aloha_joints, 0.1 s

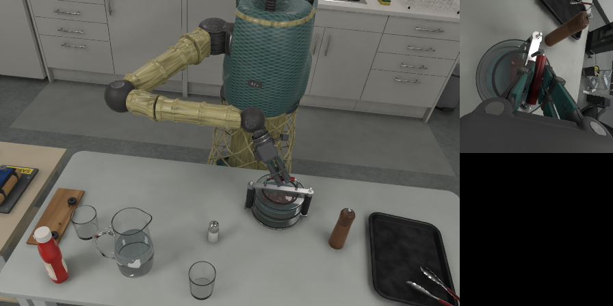R joints 81 27 93 120 65 57 -8, 608 197 170, 23 60 -77, 91 14 39, 17. Torso joints 565. Base. Camera 1578 203 1071, -75 -15 -65, -26 96 7
[1.422, 0.463, 1.629, 2.100, 1.131, 1.002, -0.135, 0.15, 0.565, 0.000, 0.000, 0.000]

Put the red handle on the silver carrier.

[1.421, 0.464, 1.628, 2.102, 1.130, 1.002, -0.134, 0.33, 0.565, 0.000, 0.000, 0.000]
